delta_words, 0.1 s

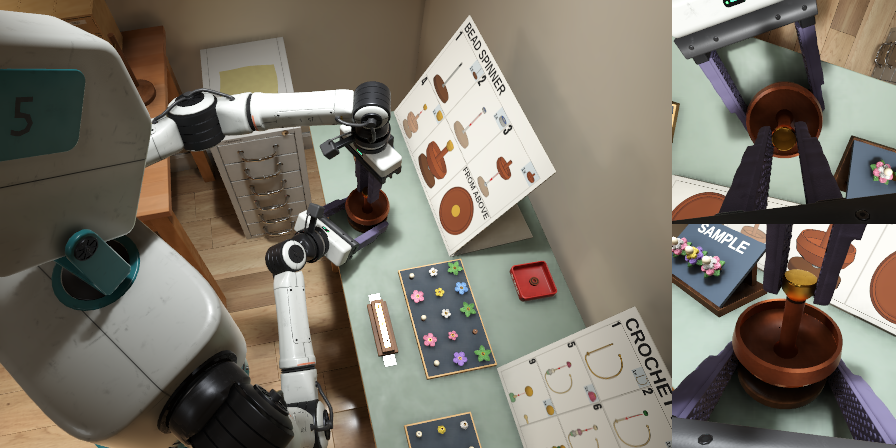R 31 996 582, 61 48 64, 72 0 -69, 90. L 35 907 586, -1 100 -1, -60 0 80, 24. Base. Camera 1813, -3 87 49, 100 4 0

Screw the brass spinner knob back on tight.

R down 1 tipaway 0 close 20 L right 1 down 1 cw 28 close 24 B500500500
